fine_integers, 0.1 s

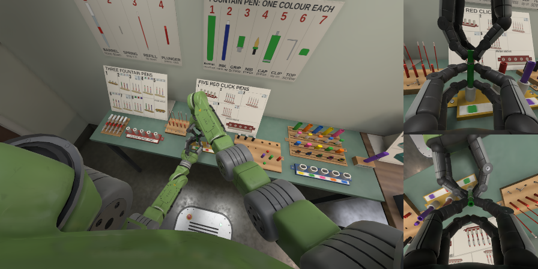R 541 129 100, 0 0 -100, 37 93 0, 5, tips 18 -10 146, 18 11 146, -18 5 144, -18 -7 144. L 518 137 54, 99 -15 -2, -15 -99 0, 9, tips 18 12 146, 18 -13 146, -18 -13 146, -18 12 146. Base. Camera 99 16 835, 51 11 -86, 22 -98 0
54138,12946,10027,-5884,-30849,71,541,1836,-1005,14618,1842,1137,14596,-1842,501,14396,-1842,-670,14404,51793,13659,5448,21646,-1569,21225,911,1842,1197,14574,1842,-1314,14581,-1842,-1285,14588,-1842,1199,14572,0,0,0

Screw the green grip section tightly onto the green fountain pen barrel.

53614,12188,9938,-13290,-28437,85,0,1842,-30,14200,1842,-167,14067,-1842,-378,13991,-1842,116,14079,51796,13657,5407,21660,-1588,21228,0,1842,827,14449,1842,-314,14181,-1842,-482,14271,-1842,299,14272,0,7,-2
